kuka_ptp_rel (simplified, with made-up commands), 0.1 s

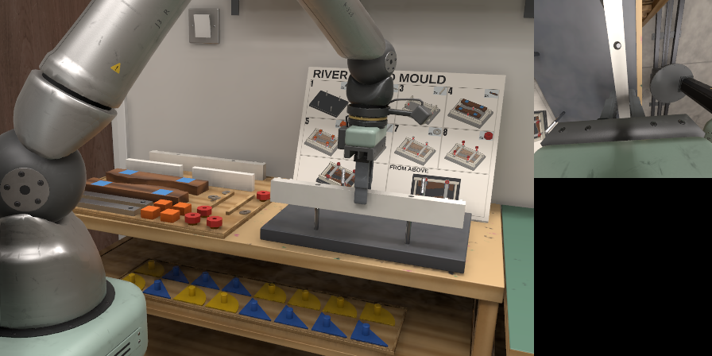R joints 55 30 25 101 -15 53 -114, 455 -307 102, 0 0 -100, -100 1 0, 20. Torso joints 472. Base. Camera -430 -472 375, 90 35 -27, 36 -93 2

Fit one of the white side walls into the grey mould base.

PTP_REL {A1 -0.28, A2 0.84, A3 -0.46, A4 0.69, A5 -0.49, A6 -1.56, A7 0.61}
GRIP(0.0)
